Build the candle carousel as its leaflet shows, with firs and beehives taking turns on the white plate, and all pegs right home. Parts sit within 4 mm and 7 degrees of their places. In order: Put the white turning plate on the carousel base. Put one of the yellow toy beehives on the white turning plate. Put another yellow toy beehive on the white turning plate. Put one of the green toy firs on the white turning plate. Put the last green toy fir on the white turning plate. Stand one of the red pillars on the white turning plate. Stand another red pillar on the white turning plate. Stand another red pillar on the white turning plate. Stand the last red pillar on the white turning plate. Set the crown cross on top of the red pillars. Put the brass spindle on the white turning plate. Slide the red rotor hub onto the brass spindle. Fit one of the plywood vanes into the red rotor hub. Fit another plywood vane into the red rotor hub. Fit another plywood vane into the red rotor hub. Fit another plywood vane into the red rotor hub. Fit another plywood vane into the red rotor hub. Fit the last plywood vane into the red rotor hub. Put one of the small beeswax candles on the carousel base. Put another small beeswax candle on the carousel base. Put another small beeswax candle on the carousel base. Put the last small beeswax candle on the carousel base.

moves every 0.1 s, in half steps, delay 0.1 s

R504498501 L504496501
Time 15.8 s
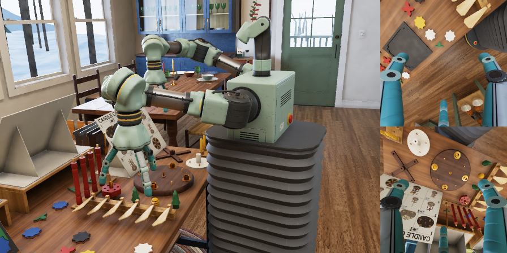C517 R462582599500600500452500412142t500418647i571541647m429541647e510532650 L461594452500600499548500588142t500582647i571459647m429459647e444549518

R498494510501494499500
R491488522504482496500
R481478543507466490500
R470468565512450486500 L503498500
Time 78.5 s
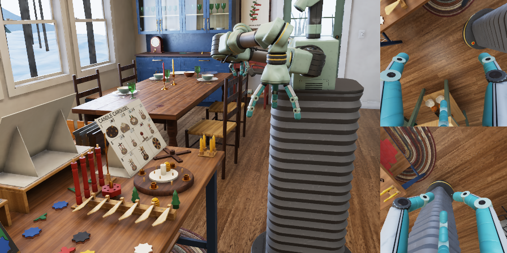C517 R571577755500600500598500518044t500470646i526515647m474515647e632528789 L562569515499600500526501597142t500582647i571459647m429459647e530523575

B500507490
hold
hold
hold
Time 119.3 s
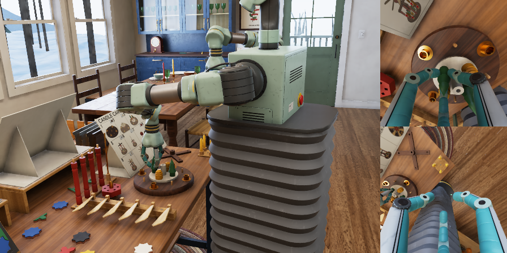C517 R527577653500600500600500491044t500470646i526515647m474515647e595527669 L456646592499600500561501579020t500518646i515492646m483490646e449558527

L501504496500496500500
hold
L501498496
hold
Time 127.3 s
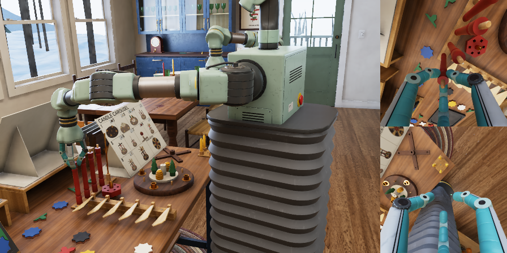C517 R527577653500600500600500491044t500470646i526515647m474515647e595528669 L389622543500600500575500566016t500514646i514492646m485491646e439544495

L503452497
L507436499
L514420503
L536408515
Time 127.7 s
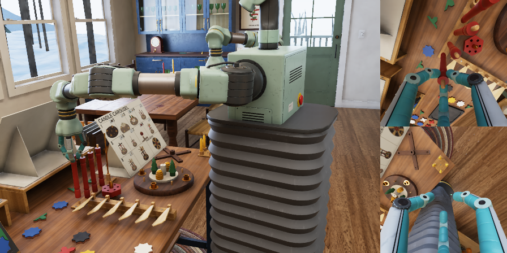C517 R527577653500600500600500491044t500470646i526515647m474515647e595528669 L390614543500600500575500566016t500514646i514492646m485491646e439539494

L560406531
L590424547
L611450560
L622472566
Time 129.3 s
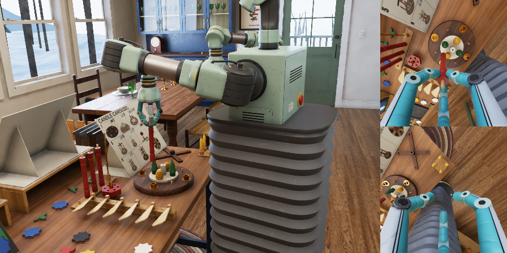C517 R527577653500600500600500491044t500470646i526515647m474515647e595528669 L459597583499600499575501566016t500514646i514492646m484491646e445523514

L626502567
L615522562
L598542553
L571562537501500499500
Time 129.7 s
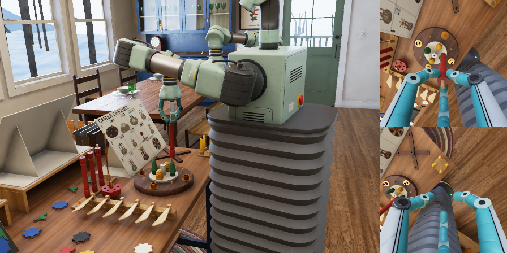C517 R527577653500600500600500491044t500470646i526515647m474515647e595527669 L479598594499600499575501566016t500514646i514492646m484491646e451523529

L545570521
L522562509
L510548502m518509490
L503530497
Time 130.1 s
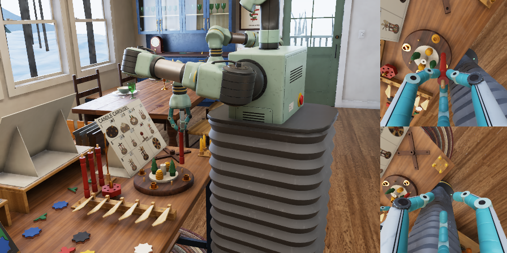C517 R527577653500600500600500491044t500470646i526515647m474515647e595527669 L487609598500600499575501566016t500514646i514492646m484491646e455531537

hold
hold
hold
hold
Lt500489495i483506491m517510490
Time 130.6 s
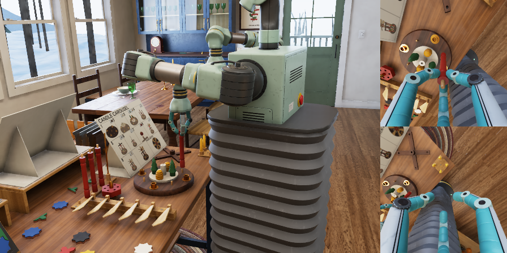C517 R527577653500600500600500491044t500470646i526515647m474515647e595527669 L487612598500600500575500566016t500514646i514492646m485491646e455534538

hold
L499496496
hold
hold
L500498494
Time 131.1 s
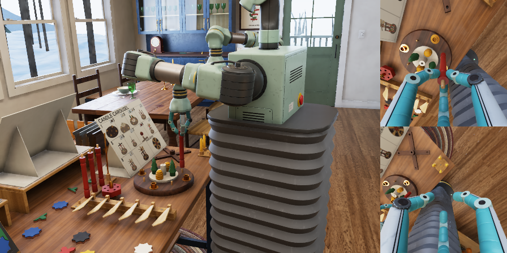C517 R527577653500600500600500491044t500470646i526515647m474515647e595527669 L486612598500600500575500566016t500514646i513491646m484491646e455534538

L499500490
L497504489
L499508490
L502510493
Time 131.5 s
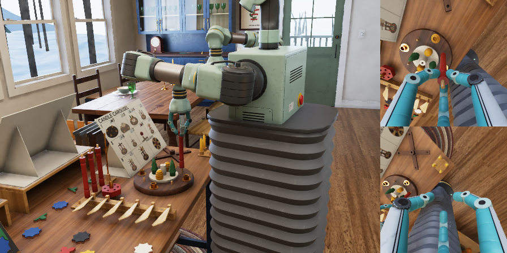C517 R527577653500600500600500491044t500470646i526515647m474515647e595527669 L486613597500600500575500566016t500514646i513491646m484491646e454534537

L501508496
L501506496
L500504497
L501506496i484507492m518509490
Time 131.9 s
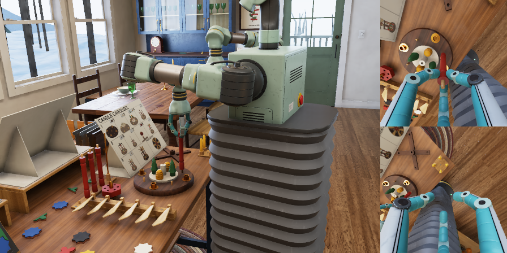C517 R527577653500600500600500491044t500470646i526515647m474515647e595527669 L486614597500600500575500566016t500514646i513491646m484491646e454535537

L500498497
hold
L500496497
hold
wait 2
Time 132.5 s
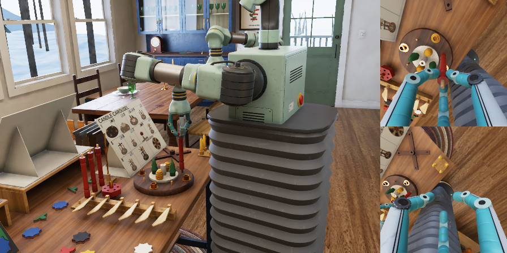C517 R527577653500600500600500491044t500470646i526515647m474515647e595527669 L486614597500600500575500566016t500514646i514491646m485491646e454535537

L501490496
L501482496
hold
L501490496
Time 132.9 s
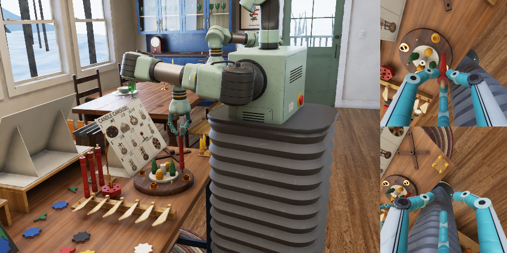C517 R527577653500600500600500491044t500470646i526515647m474515647e595527669 L486613597500600500575500566016t500514646i514491646m485491646e454534537

hold
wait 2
L501500499
L501502501
L501504501
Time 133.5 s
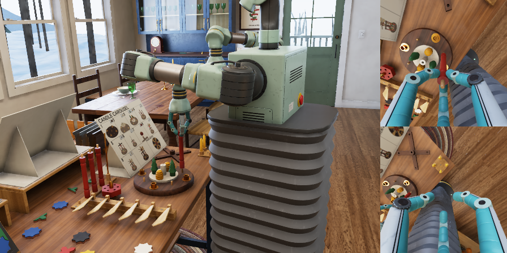C517 R527577653500600500600500491044t500470646i526515647m474515647e595527669 L486612597500600500575500566016t500514646i514491646m485491646e454534537

L501508501
L501508499
L501508499
L500506497
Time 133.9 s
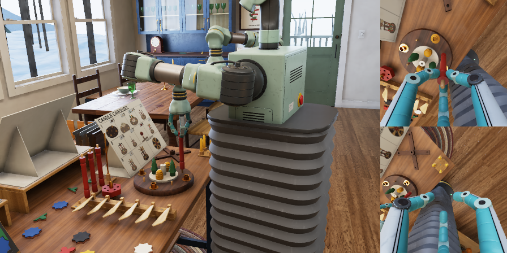C517 R527577653500600500600500491044t500470646i526515647m474515647e595527669 L486614598500600500575500566016t500514646i514491646m485491646e455535538

L501504496
L501506496
L501506496
L500508497
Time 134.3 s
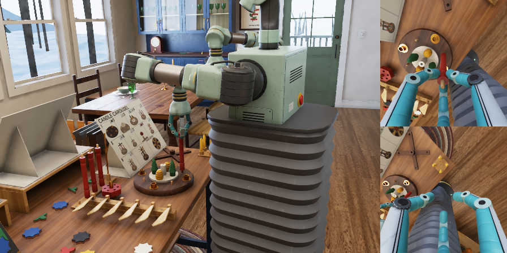C517 R527577653500600500600500491044t500470646i526515647m474515647e595527669 L486615597500600500575500566016t500514646i514491646m485491646e455535538

L500510497
L500510497
L501510496
L501508496
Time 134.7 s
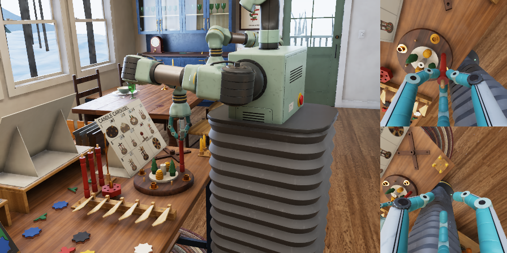C517 R527577653500600500600500491044t500470646i526515647m474515647e595527669 L486617598500600500575500566016t500514646i514491646m485491646e455537538

L501510496
Lt500490495i483507491m518508490
L500504497
L501496496
hold
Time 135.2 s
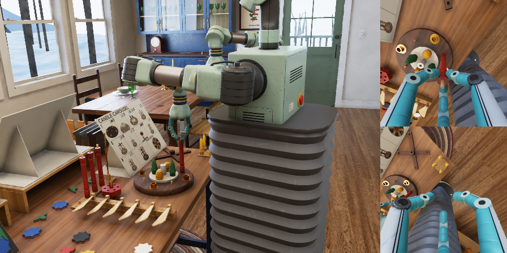C517 R527577653500600500600500491044t500470646i526515647m474515647e595527669 L486618597500600500575500566016t500514646i514491646m485491646e455538538

hold
L500498497
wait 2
Lt500494497i489504495m511506494
Lt500499499i498501499m502501499
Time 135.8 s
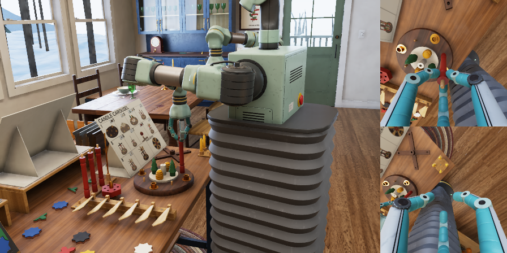C517 R527577653500600500600500491044t500470646i526515647m474515647e595527669 L486618597500600500575500566017t500514646i514491646m485490646e455538538

Lt500501500i501499500m499499500
Lt500502500i502499500m498499500
Lt500503500i503498500m498498500
Lt500507500i505497500m495497500
Lt500515500i511494500m489494500
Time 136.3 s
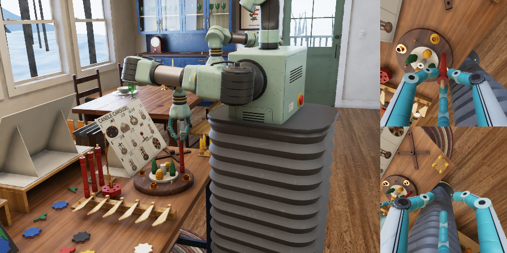C517 R527577653500600500600500491044t500470646i526515647m474515647e595527669 L486618597500600500575500566023t500517646i517490646m482489647e455538538

Lm491496500
hold
Lm498499500
hold
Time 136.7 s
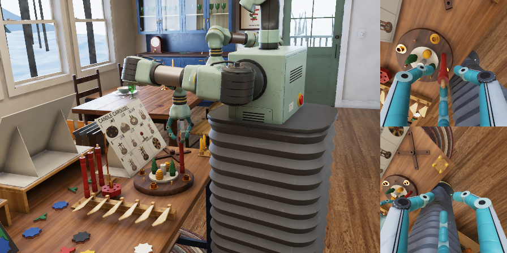C517 R527577653500600500600500491044t500470646i526515647m474515647e595527669 L486618597500600500575500566046t500531646i526485646m473484647e455538538

hold
L501492499i501500500
L503482497
L503468497
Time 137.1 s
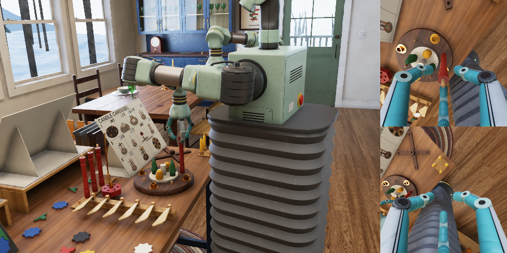C517 R527577653500600500600500491044t500470646i526515647m474515647e595527669 L486618597500600500575500566047t500532646i527484647m473484647e455538538

L501452496
L493442493
L476438484
L451444472
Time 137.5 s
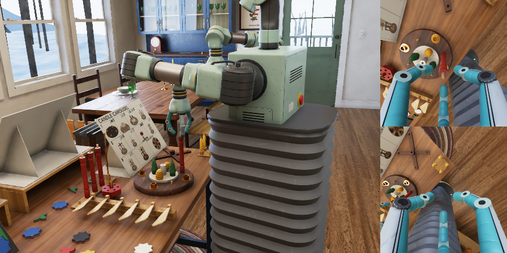C517 R527577653500600500600500491044t500470646i526515647m474515647e595527669 L486611597500600500575500566048t500532646i528484647m473484647e454534537

L417462457
L392480446
L375494437
L371498435
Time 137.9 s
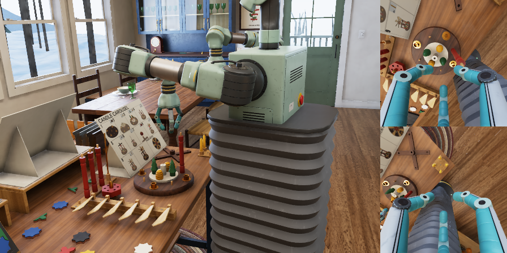C517 R527577653500600500600500491044t500470646i526515647m474515647e595527669 L473606591500600500575500566048t500532646i528484647m473484647e450528529

L370498434
L371498435
L371498435
L373500434
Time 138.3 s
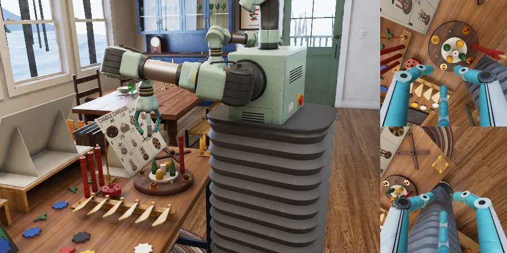C517 R527577653500600500600500491044t500470646i526515647m474515647e595528669 L452606582500600500575500566048t500532646i528484647m473484647e444528515

L371500435
L370500434
L370500434
L371500432
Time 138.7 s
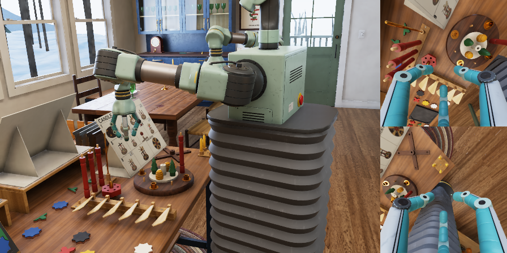C517 R527577653500600500600500491044t500470646i526515647m474515647e595528669 L431606572500600500575500566048t500532646i528484647m473484647e441528505

L373500434
L374500435
L380498438
L389502443
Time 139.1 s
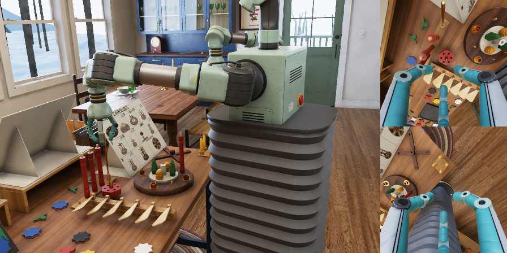C517 R527577653500600500600500491044t500470646i526515647m474515647e595528669 L410607562501600500575500566048t500532646i528484647m473484647e440530500

L408508450
L430518462
L457526475
L478526485
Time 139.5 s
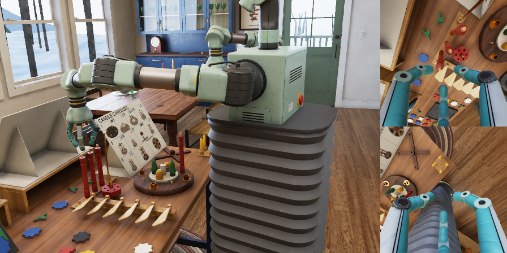C517 R527577653500600500600500491044t500470646i526515647m474515647e595528669 L395608555501600500575499566048t500532646i528484647m473484647e440534502

L493518493
hold
hold
hold
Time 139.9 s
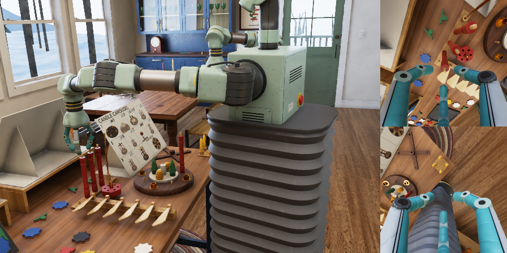C517 R527577653500600500600500491044t500470646i526515647m474515647e595528669 L393612554500600500575500566048t500532646i528484647m473484647e440537503

hold
hold
hold
L504500496
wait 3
L506510500t500499500i498501500m502501500
L507524502t500496500i496502500m504503500
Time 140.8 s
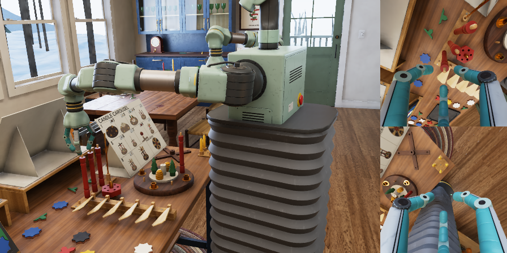C517 R527577653500600500600500491044t500470646i526515647m474515647e595528669 L393612554500600500575500566048t500532646i528484647m473484647e440537503

L507540502i496502500
L506548500t500496500i496502500m504503500
L504544499501500501500t500496500i496502500m504502500
L504536499t500496500i496502500m504502500
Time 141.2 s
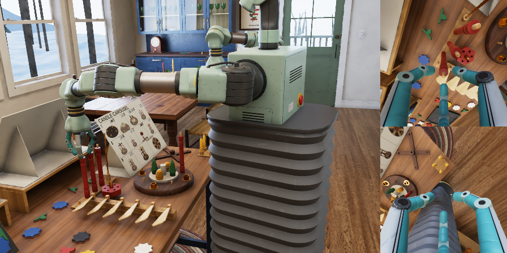C517 R527577653500600500600500491044t500470646i526515647m474515647e595528669 L393617555500600500575500566039t500528646i524486647m476487647e440541504

L503520497t500496500i496502500m505502500
Lt500496501i496502500m504502500
Lt500496501i496503500m504503500
Lt500496500i496503500m504503500
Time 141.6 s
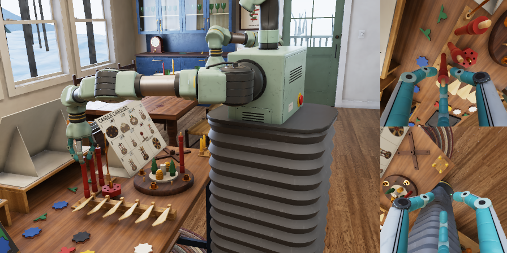C517 R527577653500600500600500491044t500470646i526515647m474515647e595528669 L394622555500600500575500566029t500523646i520489647m481489647e440544504

Lt500494500i496503500m505503500
Lt500494500i495502500m505502500
Lt500497500i498501500m503501500
Lt500496497i493504496m507504496
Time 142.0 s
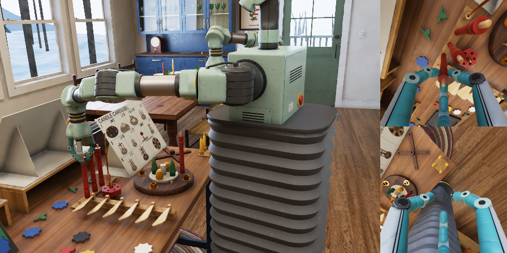C517 R527577653500600500600500491044t500470646i526515647m474515647e595528669 L394622555500600500575500566020t500517647i516491647m485491647e440544504

Lt500492495i487508492m513508492
L503498497t500488493i483510489m517510489
Li484509491
Lm516508491
hold
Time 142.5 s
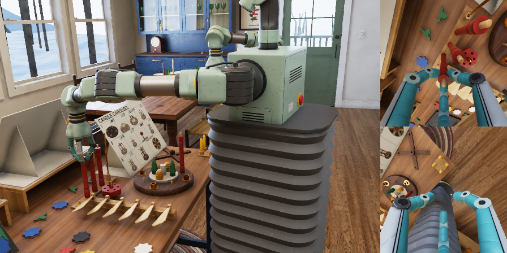C517 R527577653500600500600500491044t500470646i526515647m474515647e595528669 L394622555500600500575500566017t500517646i515492646m487493646e440544504

hold
L503488497
L503476497
L503464497
L504452496
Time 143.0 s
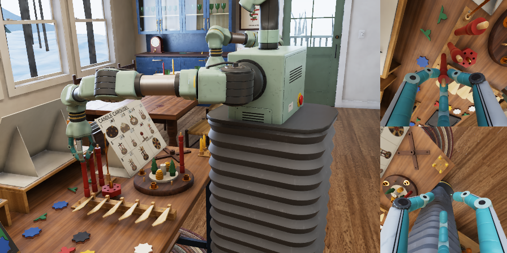C517 R527577653500600500600500491044t500470646i526515647m474515647e595528669 L394620555500600500575500566017t500517646i515492646m487493646e440543504

L507436496
L514420497
L541410502
L572414508
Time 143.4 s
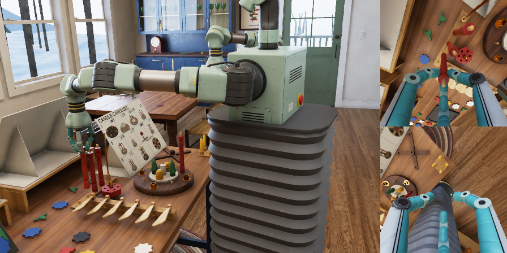C517 R527577653500600500600500491044t500470646i526515647m474515647e595528669 L394611555499600500575500566017t500517646i515492646m487493646e440537502

L607436513
L628466518
L641490520
L644504523
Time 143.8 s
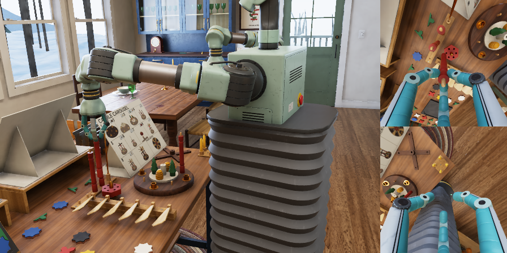C517 R527577653500600500600500491044t500470646i526515647m474515647e595528669 L411601558499600500575501566017t500517646i515492646m487493646e440527495

L645510521
L645510521
L645510521
L645510521
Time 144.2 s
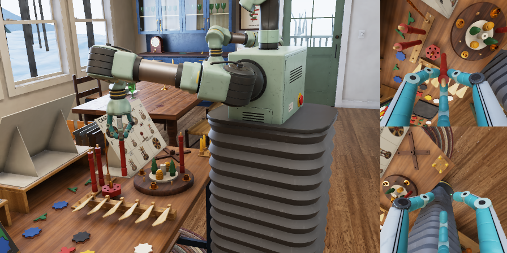C517 R527577653500600500600500491044t500470646i526515647m474515647e595528669 L434603561499600500575501566017t500517646i515492646m487493646e440525493

L645510521
L644512520
L638510520
L628512518
